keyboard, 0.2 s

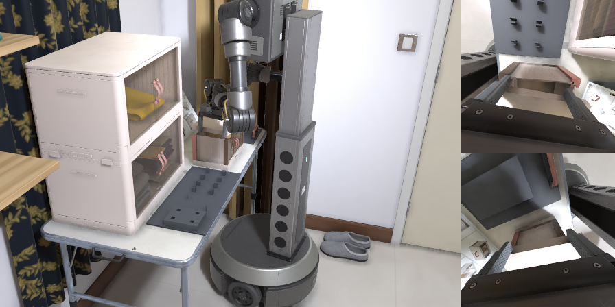R 38 825 2179, -8 98 -19, 91 0 -42, 110. L -68 831 1908, -4 100 0, -90 -4 42, 107. Base. Camera 1006, 1 44 90, 100 -2 0

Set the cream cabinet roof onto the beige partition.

L> x1 B 0 0 0.2
